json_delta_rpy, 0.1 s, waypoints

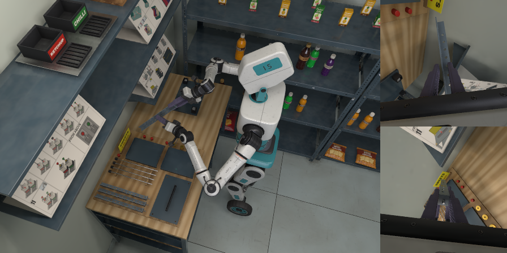R 530 113 313, 72 29 -63, -51 -39 -77, 24. L 596 162 234, 82 -48 -30, 50 38 77, 22. Base. Camera 97 1101 1727, 17 -52 -83, -95 -30 -1

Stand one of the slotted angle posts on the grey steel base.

{"right": {"position": {"x": 0.2, "y": 0.1, "z": 0.7}, "rotation": {"roll": 0.4, "pitch": -0.7, "yaw": -0.1}, "grip": 0.00}, "left": {"position": {"x": -30.4, "y": 18.0, "z": 10.2}, "rotation": {"roll": 0.2, "pitch": -0.5, "yaw": 0.0}}}
